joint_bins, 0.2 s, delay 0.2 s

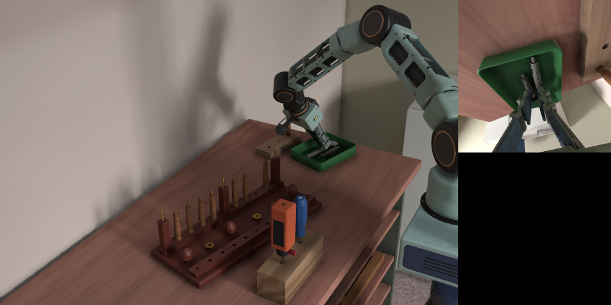R joints 43 62 28 79 -73 64 -54, 510 -405 53, -18 -55 -82, 95 -30 0, 14. Torso joints 428. Base. Camera -139 1143 938, 47 -74 -48, -85 -52 -4

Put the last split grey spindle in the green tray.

128 128 128 127 128 128 128 13 128 128 128 128
